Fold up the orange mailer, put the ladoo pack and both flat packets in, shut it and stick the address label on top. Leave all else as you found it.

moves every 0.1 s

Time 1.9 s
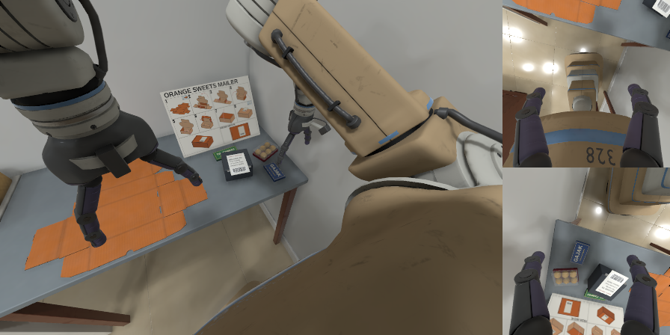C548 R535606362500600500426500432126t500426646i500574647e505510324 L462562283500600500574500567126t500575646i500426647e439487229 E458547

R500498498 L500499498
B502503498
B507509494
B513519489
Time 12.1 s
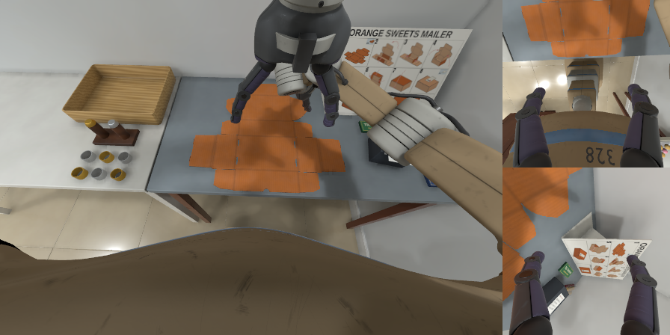C564 R551606374553559561518422560126t500426646i500574647e567566296 L511557297500600500600500497126t500575646i500426647e457481274 E503563

R499496497
hold
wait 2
Rt500499500i500501500
Rt500494497i500507497
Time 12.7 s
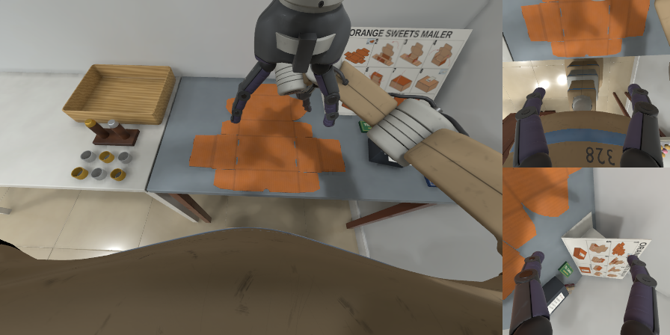C564 R551605374553559561519422560126t500425646i500575646e567567296 L511557297500600500600500497126t500575646i500426647e457481274 E503563

Rt500485490i500516491
R499498498t500477484i500523486
Rt500479484i500522485
Rt500488489
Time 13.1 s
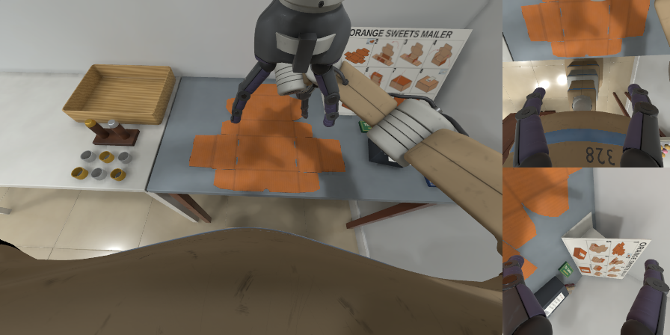C564 R551605374553559561519422560126t500400629i500598632e567567296 L511557297500600500600500497126t500575646i500426647e457481274 E503563

Rt500496495
hold
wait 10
R499499499 L499500499
R499504499e504510498 L499505499e500507501
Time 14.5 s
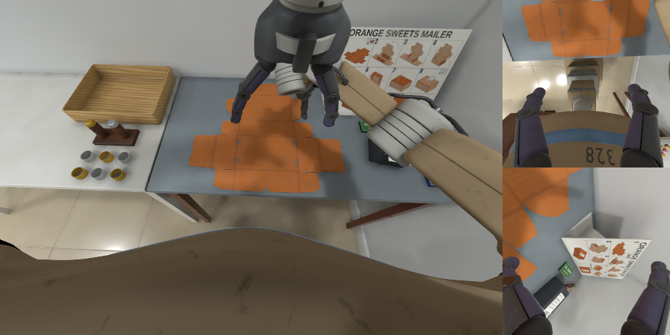C564 R551605374553559561519422560126t500399627i500602629e567566296 L511557297500600500600500497126t500575646i500426647e457481274 E503563

R499513498e508523496 L499514499e500515500
R500522498e508530496 L499522499e500521501
R501525499e506528498 L499525499e500523503
R500523499e504526499 L498524499e500523503
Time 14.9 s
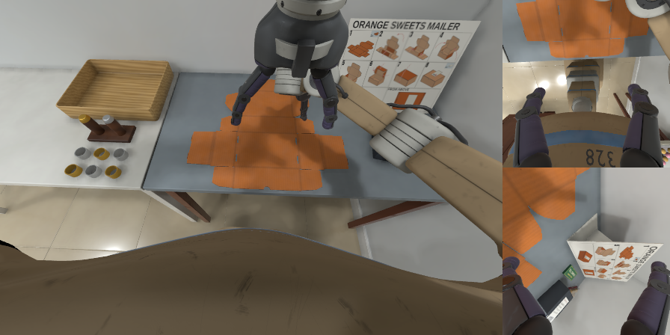C564 R551607373553560560519422560126t500399627i500602629e570570294 L511558296500600500600500497126t500575646i500426647e457481274 E503563

R499521498e503525499 L499522498e500523502
R499516498e503523500 L499516498e500520499
Re502516501 L499507498e500514497
Le501506498
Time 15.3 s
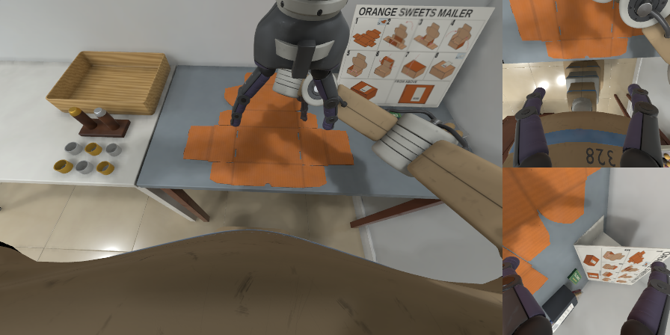C564 R551606373553560561519422560126t500399627i500602629e572571293 L511557296500600500600500497126t500575646i500426647e457480273 E503563

hold
hold
hold
R499503497500490496500t500503502i500497501 L490508515499484496500
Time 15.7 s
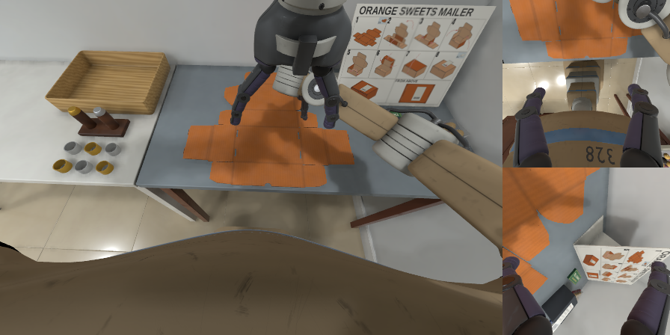C564 R551605373553559561519422560126t500399627i500602629e572571293 L511557296500600500600500497126t500575646i500426647e457480273 E503563

R499505494499481492500t500512510i500487508 L482516531497468492500
R500507494498477491500t500512511 L478520537496462491500
R499506494499477491500t500511509i500488508 L477521536496462491500
R500506493499477492500t500512508i500490507 L479521532497464491500
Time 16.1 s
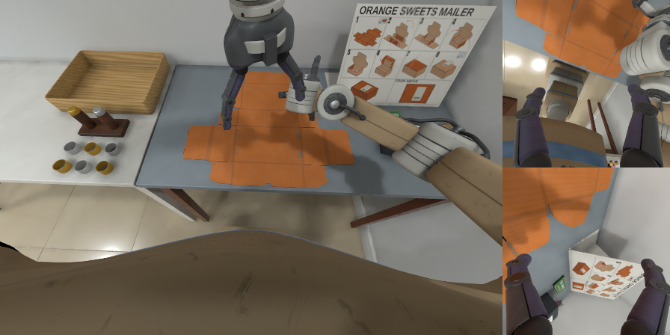C564 R551608371539555574490422562126t500411637i500590637e584573290 L503565310513599498588490546126t500575646i500426647e443488288 E503563

R500505493499477491500t500513508i500487509 L479522532498463491500
R500505494499477491500t500511507i500487508 L480523532497463491500
R500505495499477491500t500506503i500496502 L481525531497462491500
R500506495498476491500t500504502i500487505 L481526530497462491500
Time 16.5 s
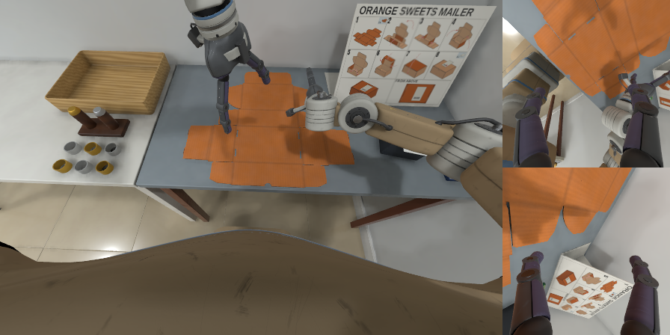C564 R550611369519552584460427555126t500425646i500577645e597569288 L495575324526597504549483585126t500575646i500426647e428500298 E503563

R500506494498476491500t500499500i500495501 L482526529497461491500
R500506494498477492500t500500501 L483526527496461492500e480525509
R500506494497478492500t500503501i500492502 L484526526495462493500
R500506495494479491500t500516504i500476505 L485526525495463493500
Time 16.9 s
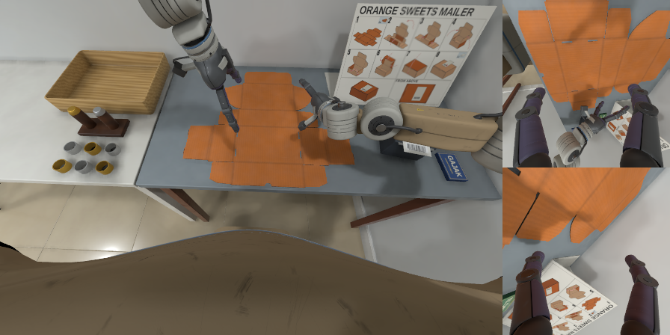C564 R550614367499553585437434541126t500425646i500571647e608560287 L489585335532594513501486599126t500575646i500426647e418511302 E503563

R499506495491481490500t500501499i500502499 L485527524494462493500
R499506495487482490500 L486529523494461493500
R499505495484483490500e494482510 L487529522495463493500
R499506494483484489500e488480514 L487531521495462493500
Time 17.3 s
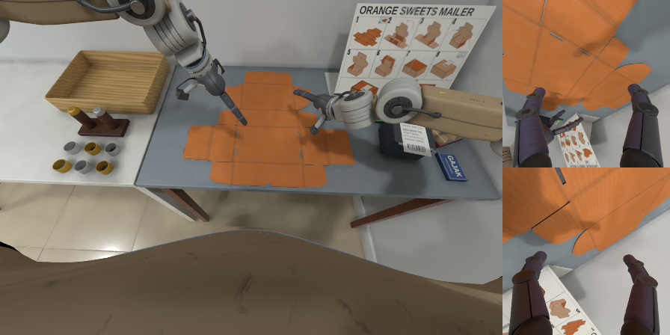C564 R549618364484568571417452527125t500428646i500570647e609554288 L482600348531592524441499581126t500575646i500426647e415522304 E503563

R498506495484484489500 L487531520494463493500
R498506495484483490500i500501500 L488533519494463493500
R498506495485484490500 L489534519495463494500
R498506494485484490500 L489535518495463494500
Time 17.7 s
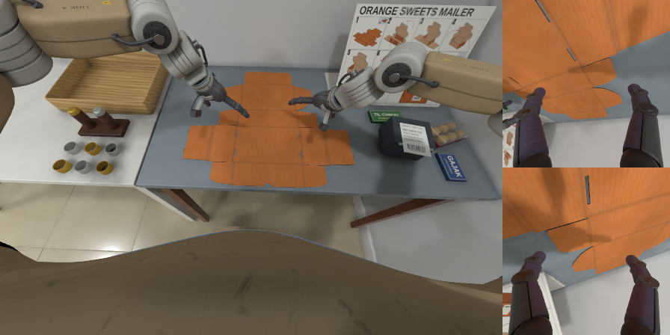C564 R549622362481585550406470514126t500427646i500572646e603548293 L477614357524592531408512537126t500575646i500426647e417535306 E503563

R498505495486484490500 L490533516495464494500
R498502497491489493500 L493521510497477496500
R499500498496496497500 L497507503499491498500
hold
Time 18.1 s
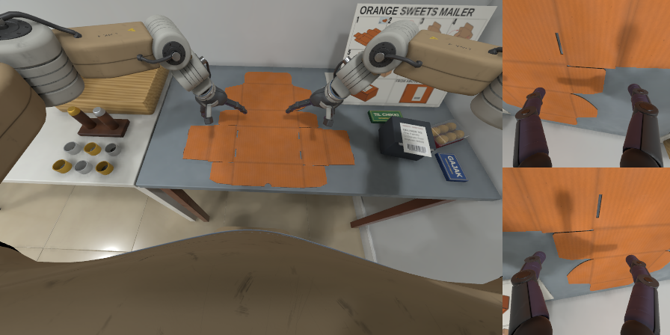C564 R548624360483592535402481502126t500427646i500572646e595544297 L474624362519592533402519503126t500575646i500426647e420542306 E503563

hold
hold
hold
L500497498
R500499499
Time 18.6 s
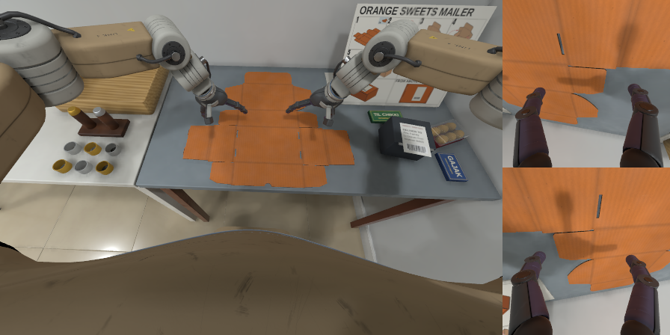C564 R548624361483592535402481503126t500427646i500572646e595544297 L474624362519592533402519503126t500575646i500426647e420542306 E503563

L499497498
L499498498
hold
hold
R499507497 L500507498
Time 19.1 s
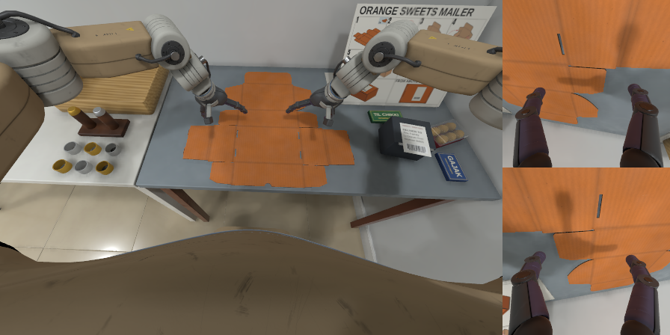C564 R548624361483592535402481503126t500427646i500572646e595544297 L474624361519592533402519503126t500575646i500426647e420542306 E503563

R497514496 L500515498
R496515495 L500517497
R494511494 L499512495e503506500
R491506491 L499506490
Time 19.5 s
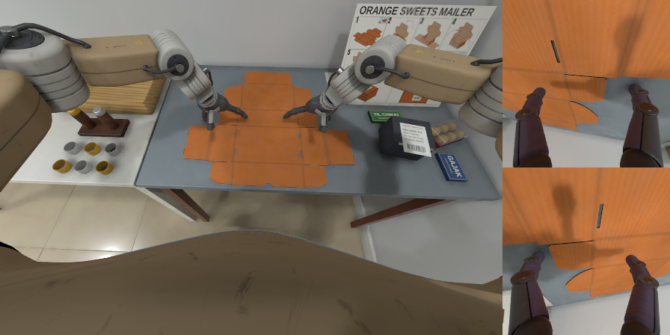C564 R547630360483592535402481503126t500426645i500572646e594548297 L474629361519592534402519503126t500575646i500426647e421545306 E503563

R488503487 L498504486
R488502485t500503501 L495504485
R488501485t500505502 L491503484t500498501
R488501484 L488503482
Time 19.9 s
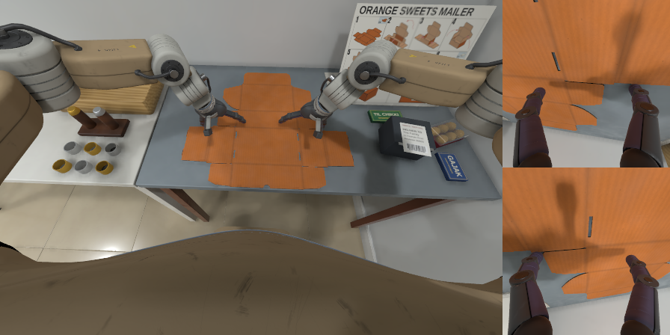C564 R542630354485592536402483502126t500424644i500572647e593548297 L472629355518592534402517504126t500575646i500426647e417545306 E503563

R486501482t500506503 L486503481499499498500t500498501
R486501480t500507503 L485503480
R485501480t500508503e499502500 L485503480
R487502482e499501500 L486504482
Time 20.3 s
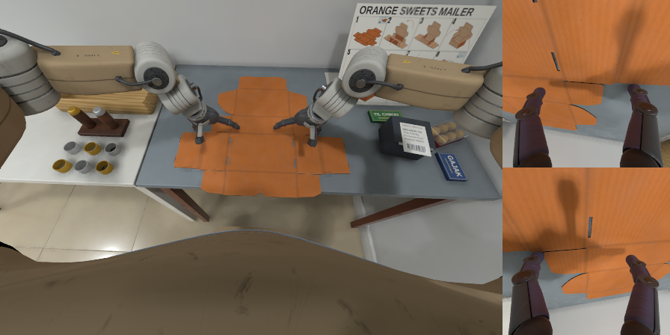C564 R537630347485592536401483502126t500425645i500572646e593549297 L467629349517592535402517504126t500574646i500426647e409545304 E503563

R489501485t500508503 L489503484
R494500491 L493502490
R499497497t500508502 L497499497
R502487501t500507502 L498488501
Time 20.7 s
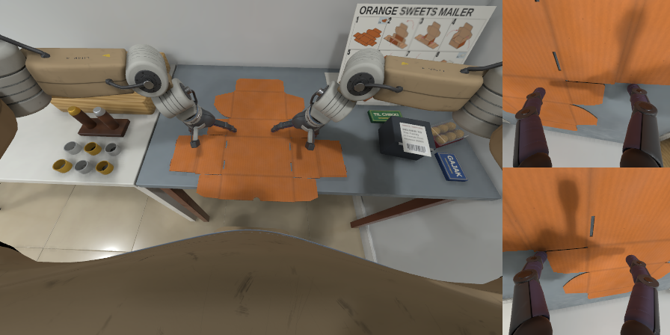C564 R535629345484592535402482503124t500431647i500572647e592549298 L465629346518592534402517504126t500574647i500426647e406545303 E503563

R503477502 L499478502
R502481501t500497499 L500481500t500501499
R501492499t500495498
Rt500495498
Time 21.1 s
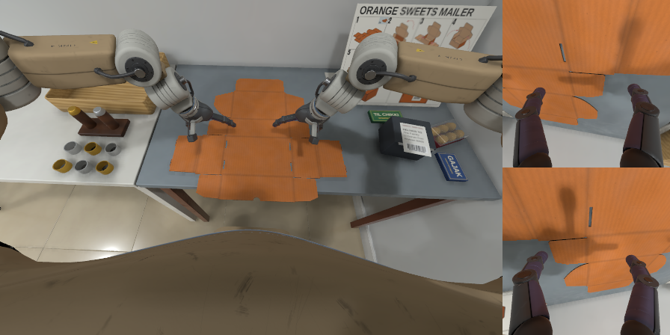C564 R536624345483592535402481503126t500430647i500572647e594545297 L465624346519592534402519503126t500574646i500426647e405542303 E503563

R500498499
R499498498 L501497496499500498500
R493498495499500499500 L506487481492499486500
R486498491498500497500 L512478465484497474500e460503482
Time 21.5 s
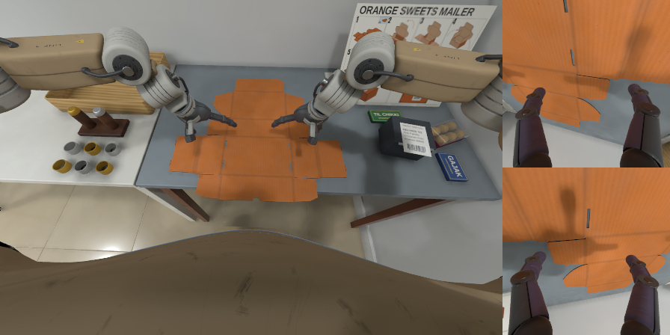C564 R535624345484592534402481503126t500428646i500572647e593545298 L466622343526592530404527501126t500575646i500426647e401542301 E503563

R482498489497500496500 L513476457481495468500e454509475
R482498489497500496500 L513478456481494467500e456518470
R484498489497500497500 L513481457482492466500e458523465
R484498489497500497500e475491506 L512486457482489466500
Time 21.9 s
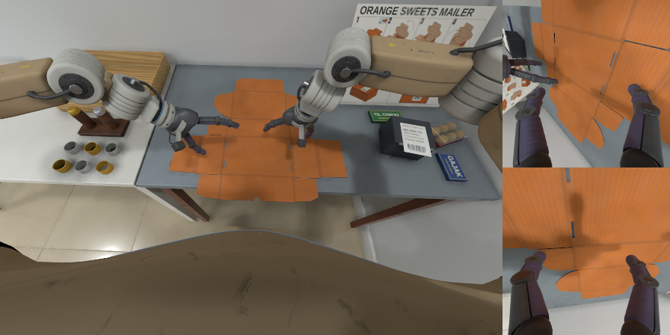C564 R527623340489595530401487504126t500428646i500572647e584544300 L474612323568572511431569477126t500575646i500426647e383548289 E503563

R484498489497499496500e475489505 L510493457482486466500
R484498490497499496500e474488504 L507499459484484467500
R484499490497500497500e475487503 L503502460487481469500
R484498489497500497500e473487502 L500503461488477471500
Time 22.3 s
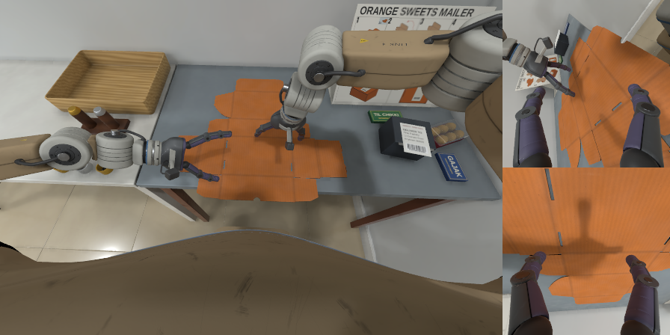C564 R520623336494596526400493503126t500428646i500572647e574539302 L477611307590538520477582448126t500575646i500426647e370560269 E503563

R484497489497500497500e472489501 L497503462488474473500
R485498490497500497500e472492500 L495505462489472475500
R485499490497500496500 L490522463491468478500
R486498490498499497500 L486535466493467483500
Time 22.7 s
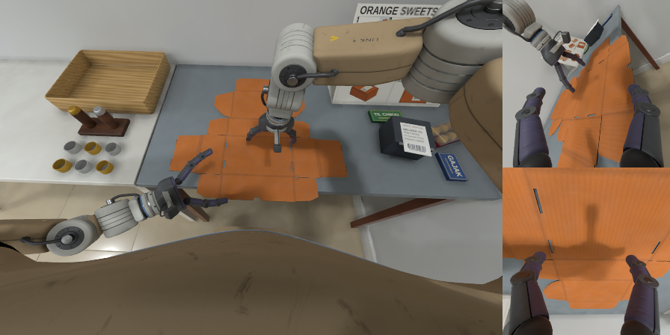C564 R514622332499598522400498503126t500428646i500572647e563535302 L474617293584513553528573438126t500575646i500426647e369573250 E503563

R491499493499499498500 L490528475496477491500
R498499497e492496499 L497510488
Re496498500
hold
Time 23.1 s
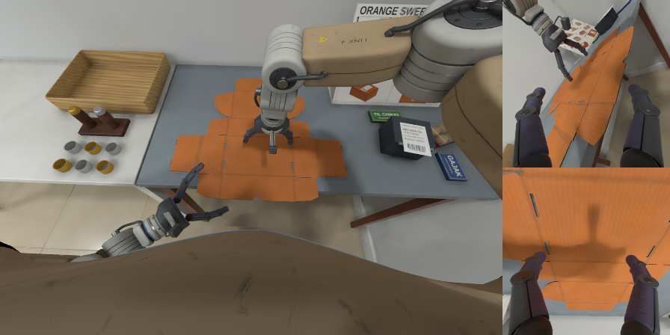C564 R512623331500598521400500503126t500428646i500572647e559534302 L472622289576510564540570441126t500575646i500426647e374582241 E503563

hold
hold
L501499499
hold
R502499499 L502500500
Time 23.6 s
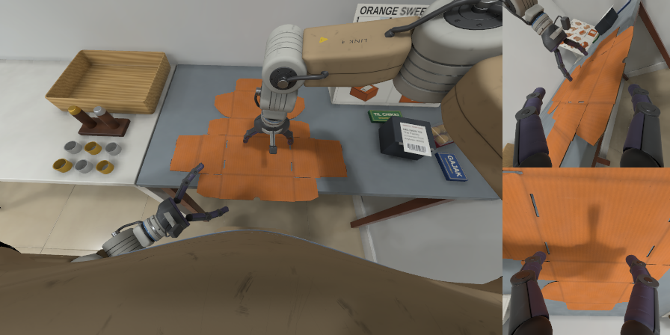C564 R512623331500598521400500503126t500428646i500572647e559534302 L472622289576510564540570441126t500575646i500426647e374582241 E503563

hold
hold
R501498498
hold
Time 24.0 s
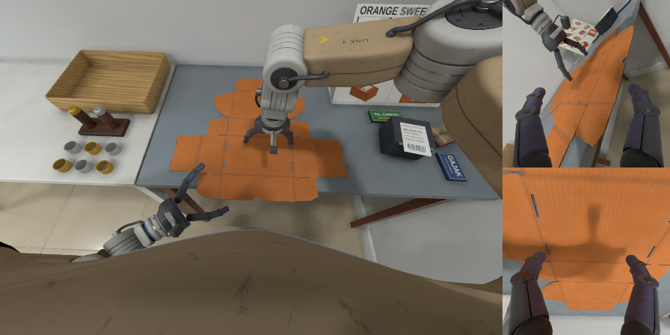C564 R512623331500598521400500503126t500428646i500572647e559534302 L472622289576510564540570441126t500575646i500426647e374583241 E503563

R501505500 L502505503
R501516502499500500500 L505516510501499499500
R501521502 L508518518
R501519500 L511509525
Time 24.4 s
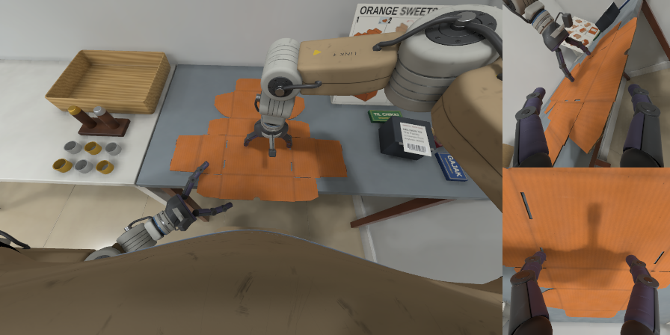C564 R512629332501598520400500503126t500428646i500572647e558538302 L474628295576509565541570442126t500575646i500426647e378586242 E503563

R501514499 L510494523500501500500
R501510499 L506481511499503501500
R501505499 L504471508498506503500
L507465514497511504500t500499501
